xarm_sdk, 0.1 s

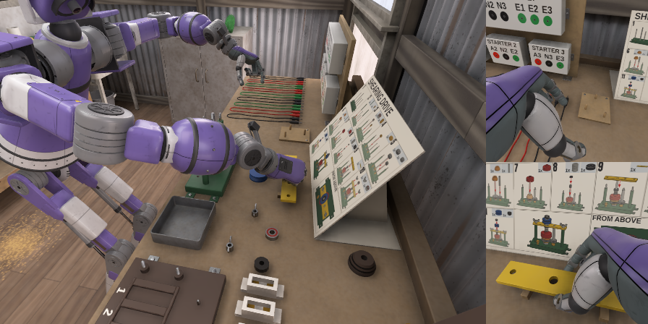R 704 -33 34, 1 58 -82, 100 -2 0, 21, tips 14 22 124, 16 71 125, 6 45 63, -10 42 56. L 531 330 177, 26 -51 -82, -88 -47 0, 43, tips 15 -7 124, 15 -86 125, 7 -44 74, -10 -40 66. Base. Camera 694 -679 529, -16 80 -58, 98 19 0
right.set_servo_cartesian([703.7, -32.6, 34.4, -179.7, -35.2, 88.9])
right.set_gripper_position(184)
right.move_thumb(14.0, 22.2, 124.1)
right.move_index(16.0, 71.2, 125.2)
right.move_middle(6.3, 44.7, 63.5)
right.move_ring(-10.0, 42.3, 56.1)
left.set_servo_cartesian([531.3, 329.7, 177.1, 179.8, -34.9, -62.0])
left.set_gripper_position(380)
left.move_thumb(15.3, -7.0, 124.2)
left.move_index(15.3, -86.1, 125.0)
left.move_middle(6.6, -43.6, 73.9)
left.move_ring(-9.8, -40.2, 65.8)
base.move(0.0, 0.0, 0.0)

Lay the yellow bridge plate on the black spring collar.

right.set_servo_cartesian([688.5, -32.6, 77.4, -179.9, -35.3, 89.0])
right.set_gripper_position(48)
right.move_thumb(17.2, 44.3, 118.1)
right.move_index(18.4, 49.0, 118.9)
right.move_middle(6.3, 44.8, 63.4)
right.move_ring(-10.0, 42.4, 55.9)
left.set_servo_cartesian([530.6, 329.7, 177.5, 179.8, -34.9, -62.0])
left.set_gripper_position(381)
left.move_thumb(15.4, -6.8, 124.1)
left.move_index(15.4, -86.3, 125.0)
left.move_middle(6.6, -43.7, 73.9)
left.move_ring(-9.8, -40.0, 65.1)
base.move(-0.1, -0.2, 0.0)
